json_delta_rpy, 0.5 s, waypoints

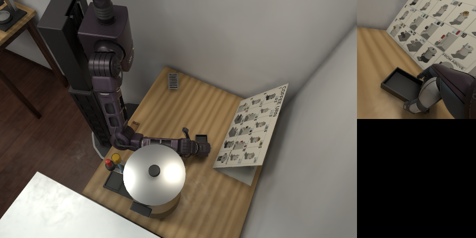R 486 -265 21, -3 28 -96, 99 11 0, 41, tips 13 6 105, 13 83 106, 5 36 62, -8 33 55, -18 33 50. Base. Camera 369 -724 1152, -1 47 -88, 99 12 5

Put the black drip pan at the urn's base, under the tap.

{"arm": {"position": {"x": 0.0, "y": -0.1, "z": 0.1}, "grip": 0.43, "thumb": {"thumb_x": 0.0, "thumb_y": 3.8, "thumb_z": 0.0}, "index": {"index_x": 0.0, "index_y": -2.8, "index_z": 0.5}, "middle": {"middle_x": -0.7, "middle_y": 0.0, "middle_z": 0.1}, "ring": {"ring_x": 0.0, "ring_y": 0.0, "ring_z": -0.7}, "little": {"little_x": -0.1, "little_y": 0.3, "little_z": -0.6}}}
